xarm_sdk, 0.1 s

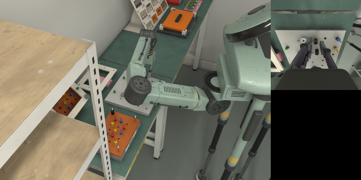R 541 -278 49, 0 0 -100, -95 32 0, 24. Base. Camera 501 899 1094, 6 -71 -71, -100 -8 0
arm.set_servo_cartesian([540.9, -278.1, 49.1, 180.0, -0.1, -108.9])
arm.set_gripper_position(173)
base.move(0.0, 0.0, 0.0)

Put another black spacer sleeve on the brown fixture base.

arm.set_servo_cartesian([540.8, -277.7, 46.5, 180.0, -0.1, -108.9])
base.move(0.1, 0.2, 0.0)
